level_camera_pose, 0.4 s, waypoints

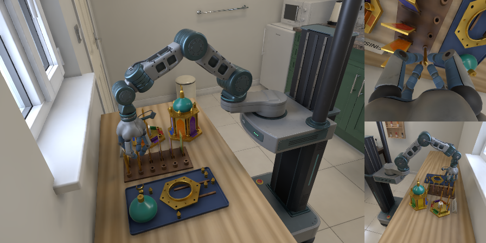R -225 598 736, 0 100 0, -19 0 -98, 23, tips 0 -21 157, 21 0 157, 0 21 157, -21 0 157. Base. Camera 730, -4 54 84, 100 7 0
R444650434500600500481500402023t500500500i500500500m500500500r500500500 B500500500

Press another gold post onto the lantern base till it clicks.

R444651434500600500481500402019t500504500i496500500m500496500r504500500
